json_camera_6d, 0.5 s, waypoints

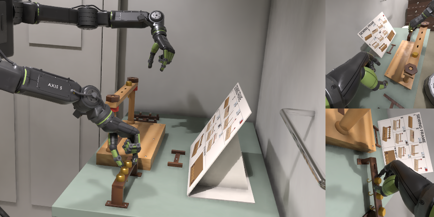R -104 156 1243, 18 98 -6, 78 -11 61, 16, tips 15 26 124, 15 69 125, 6 43 74, -10 40 66, -21 39 59. L -26 -171 1731, -31 95 1, -68 -23 70, 37, tips 15 -11 124, 15 -82 125, 6 -44 74, -10 -40 66, -21 -39 59. Base. Camera 547, 7 -96 -25
{"right": {"position": [-0.104, 0.156, 1.243], "rotation": [-0.596, 0.157, 0.787, 0.783, -0.105, 0.613], "gripper": 0.016, "thumb": [0.015, 0.026, 0.124], "index": [0.015, 0.069, 0.125], "middle": [0.006, 0.043, 0.074], "ring": [-0.010, 0.040, 0.066], "little": [-0.021, 0.039, 0.059]}, "left": {"position": [-0.026, -0.171, 1.731], "rotation": [-0.668, -0.208, -0.714, -0.676, -0.233, 0.700], "gripper": 0.037, "thumb": [0.015, -0.011, 0.124], "index": [0.015, -0.082, 0.125], "middle": [0.006, -0.044, 0.074], "ring": [-0.010, -0.040, 0.066], "little": [-0.021, -0.039, 0.059]}, "base": [0.000, 0.000, 0.000]}

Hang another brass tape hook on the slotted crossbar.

{"right": {"position": [-0.104, 0.155, 1.242], "rotation": [-0.596, 0.157, 0.788, 0.783, -0.105, 0.613], "gripper": 0.000, "thumb": [0.014, 0.036, 0.124], "index": [0.015, 0.069, 0.125], "middle": [0.006, 0.043, 0.075], "ring": [-0.011, 0.040, 0.066], "little": [-0.021, 0.039, 0.060]}, "left": {"position": [-0.026, -0.171, 1.731], "rotation": [-0.668, -0.208, -0.714, -0.676, -0.233, 0.700], "gripper": 0.037, "thumb": [0.015, -0.011, 0.124], "index": [0.015, -0.082, 0.125], "middle": [0.006, -0.044, 0.074], "ring": [-0.010, -0.040, 0.066], "little": [-0.021, -0.040, 0.059]}, "base": [0.000, 0.000, 0.000]}
